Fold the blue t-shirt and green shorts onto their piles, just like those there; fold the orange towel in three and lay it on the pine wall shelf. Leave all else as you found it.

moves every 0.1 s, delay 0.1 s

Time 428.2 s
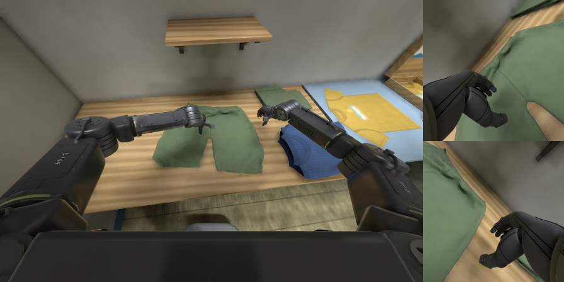C556 R567643380498600508479491597046t513510605i517569605m503569605r489569602l476571592e599586285 L487643366500600500486500401046t513490604i518432605m503431606r490431602l477430592e422578303 E500555

L499499499
R499499499
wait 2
B500499502
B501495509
B502489518
B504483528
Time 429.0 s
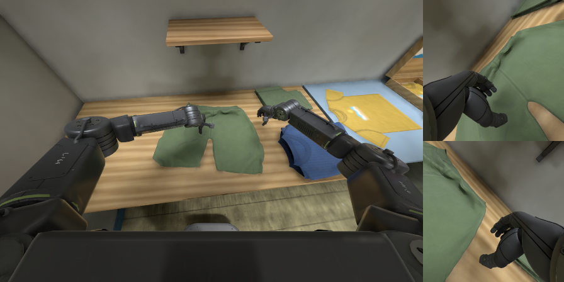C556 R567643381498600508479491597046t513510605i517569605m503569605r489569602l476571592e600586286 L487643366500600500486500401046t513490604i518432605m503431606r490431602l477430592e422578303 E500555

B506477537
B507472546
B508468555
B509464562
B511460568
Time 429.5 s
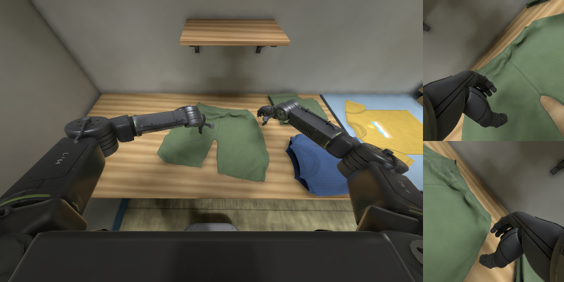C556 R566643381498600508479491597046t513510605i517569605m503569605r489569602l476571592e599586286 L487643366500600500486500401046t513490604i518432605m503431606r490431602l477430592e422578303 E500555

B512457573
B512455577
B513453580
B514452582
B514451583
